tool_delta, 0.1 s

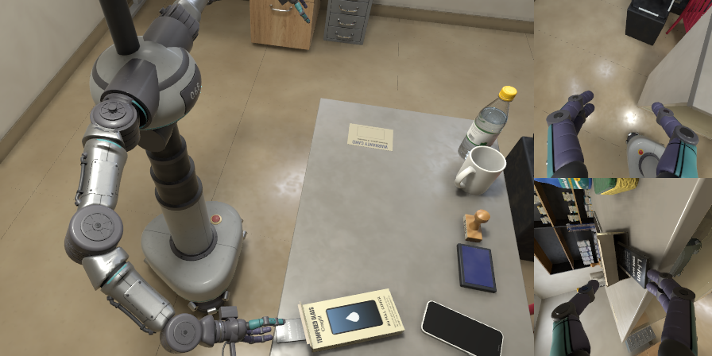R 13 753 222, 91 38 17, -37 93 -7, 49, tips 0 -31 96, 8 30 97, -8 30 97. L 114 641 1100, 58 81 8, 13 0 -99, 60, tips 0 36 96, 8 -35 97, -8 -35 97. Camera 1654, 0 80 60, 100 0 0

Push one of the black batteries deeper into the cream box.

R500499502500500500501t500500500i500500500m500500500 L500500500500500500501t500499500i500500500m500500500
